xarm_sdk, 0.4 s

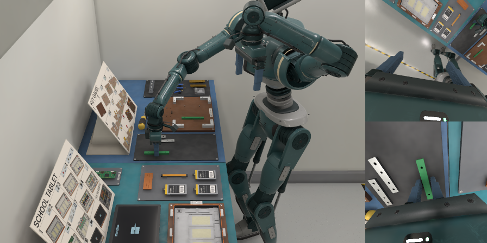R 554 -23 13, 0 0 -100, 32 95 0, 24. L 360 379 521, 0 0 -100, 0 -100 0, 110. Base. Camera 960 1428 1109, -29 -80 -53, -94 34 0
right.set_servo_cartesian([553.7, -23.0, 12.7, -179.9, -0.1, 161.1])
right.set_gripper_position(184)
left.set_servo_cartesian([359.5, 378.6, 521.0, -180.0, 0.0, 0.0])
left.set_gripper_position(850)
base.move(0.0, 0.0, 0.0)

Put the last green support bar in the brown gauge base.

right.set_servo_cartesian([553.8, -22.6, 12.4, -179.9, 0.0, 161.1])
right.set_gripper_position(0)
base.move(-0.1, 0.0, 0.0)
